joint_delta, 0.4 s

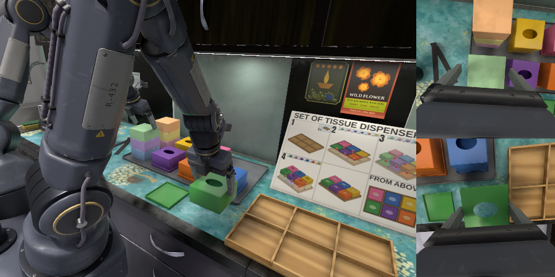R joints 16 8 7 128 -37 29 17, 389 -284 113, 30 0 -96, 2 -100 1, 100. L joints -27 30 -25 99 -18 32 18, 559 186 155, 41 1 -91, 2 -100 0, 110. Torso joints 525. Base. Camera -81 -565 462, 78 51 -36, 55 -83 3

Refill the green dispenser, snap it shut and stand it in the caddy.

R500499500500500500500486 L515525501512502461500500 B500500500
